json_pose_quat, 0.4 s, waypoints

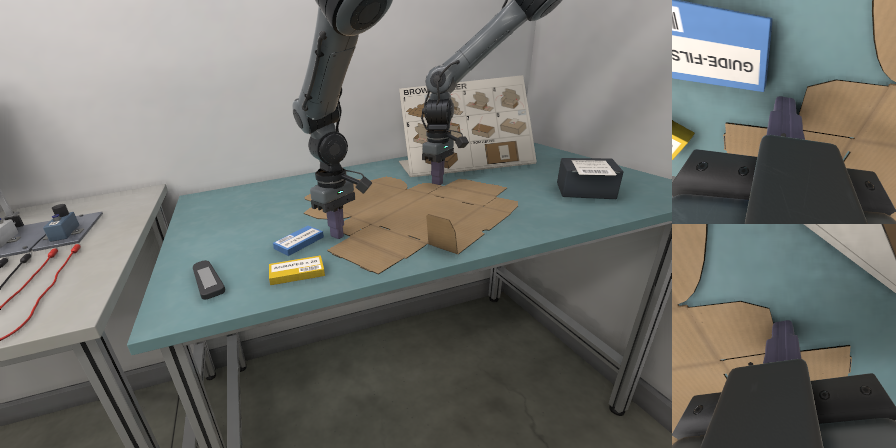R 488 -202 13, 0 0 -100, 0 -100 0, 0. L 486 225 12, 0 1 -100, 1 -100 -1, 0. Base. Camera -116 732 408, 69 -58 -43, -68 -73 -10
{"right": {"position": [0.488, -0.202, 0.013], "rotation": [0.001, -1.000, -0.001, -0.001], "gripper": 0.000}, "left": {"position": [0.486, 0.225, 0.012], "rotation": [0.003, -1.000, -0.006, 0.000], "gripper": 0.000}, "base": [0.000, 0.000, 0.000]}

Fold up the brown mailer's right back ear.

{"right": {"position": [0.488, -0.201, 0.015], "rotation": [0.000, -1.000, -0.001, -0.001]}, "left": {"position": [0.485, 0.215, 0.012], "rotation": [-0.001, -1.000, -0.005, 0.002]}}
